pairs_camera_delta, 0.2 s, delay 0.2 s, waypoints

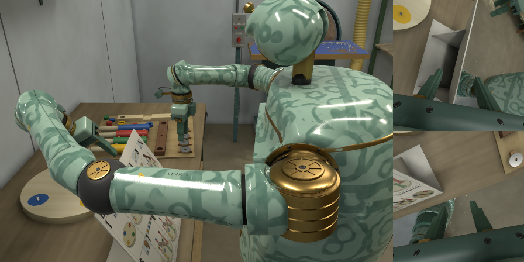R -46 10 1231, 1 89 45, 20 -44 87, 44. L -241 67 919, 49 52 70, 85 -46 -25, 60. Base. Camera 769, -2 -89 -45

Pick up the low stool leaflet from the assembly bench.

R: position x=+0 y=+0 z=+0 rotation rx=+0.0 ry=+0.2 rz=-0.4 | L: position x=+36 y=+40 z=+53 | base forward=+0 left=+0 turn_left=+0.0
